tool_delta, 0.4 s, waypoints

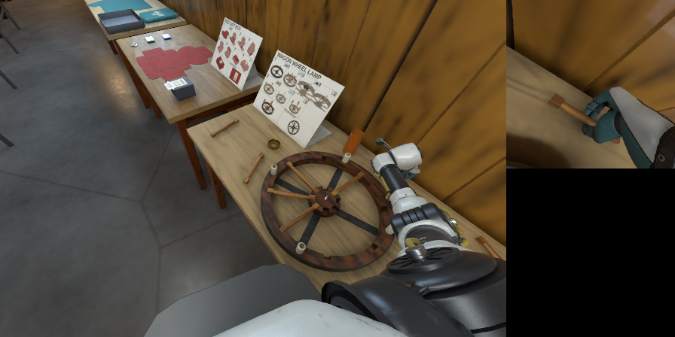R 572 688 503, 0 100 0, 88 0 48, 15, tips 15 32 125, 24 61 126, 6 62 126, -10 40 66, -21 39 59. Base. Camera 1503, 0 78 62, 100 0 0

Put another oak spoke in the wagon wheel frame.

R499500493500500500485t501510497i499495498m500495498r500500496l501500497 B500500500
